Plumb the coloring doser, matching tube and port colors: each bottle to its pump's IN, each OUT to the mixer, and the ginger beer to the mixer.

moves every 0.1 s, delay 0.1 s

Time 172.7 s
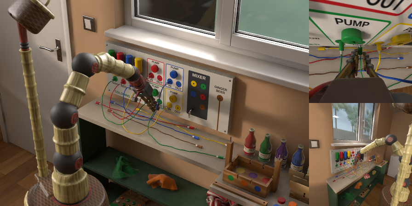C530 R504811776544586525580476445013e428702677

R503496504
R504494504
R501494501503499498500
R499490500506498496500
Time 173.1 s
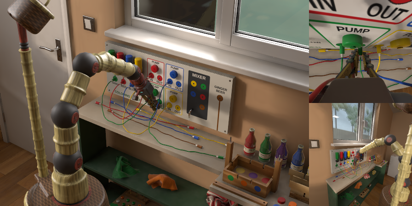C530 R504811777544586525580476445013e428702678

R498486500508498495500
R498485501509497494500
R498487501508498494500
R498490501507498495500
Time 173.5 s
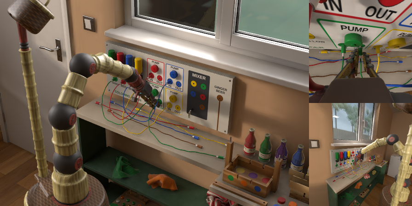C530 R503807777548580536580476445013e425701672

R500496500
R501500499
R501501499501500500500
hold
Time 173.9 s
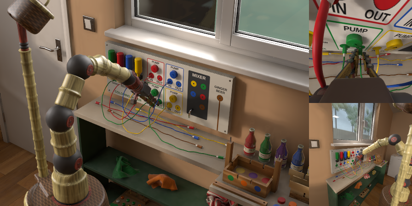C530 R503807777550576540580476445013e424701670

hold
R501501499500500500493
R501500499500500500493
R501500499500500500493
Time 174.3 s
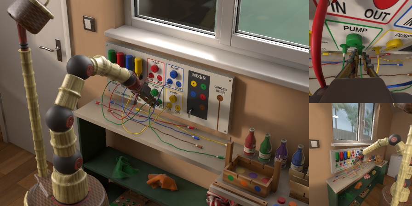C530 R503807777550576541580476445013e424702670

hold
hold
hold
R501500499
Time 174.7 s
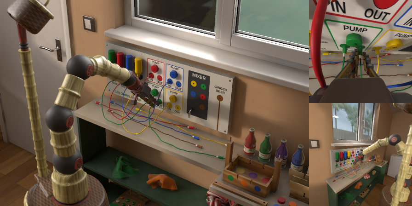C530 R503807777550576541580476445012e424702670

R503501499506498497500
R503502499511496494500
R502501500507496495500
R502499501501499497500
